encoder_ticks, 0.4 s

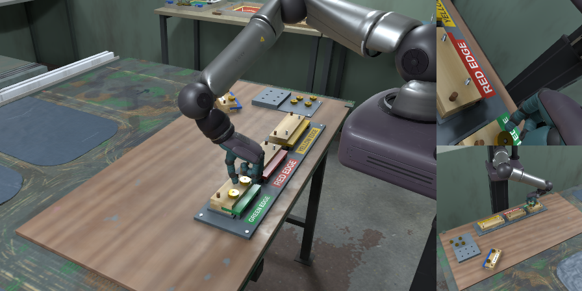R joints 12 83 63 99 119 -91 38, 352 156 59, 0 0 -100, -76 -65 0, 17, tips 15 24 124, 15 70 126, 7 43 74, -10 40 66, -21 39 59. Torso joints 780. Base. Camera -96 808 602, 55 -67 -50, -77 -64 1
2181,2987,2769,3176,3399,1016,2484,17,15,24,124,15,70,126,7,43,74,-10,40,66,-21,39,59,780,0,0,2048

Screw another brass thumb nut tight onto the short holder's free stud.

2181,2987,2769,3177,3399,1017,2485,0,16,34,123,16,57,123,7,43,74,-10,40,65,-21,40,59,780,0,0,2048
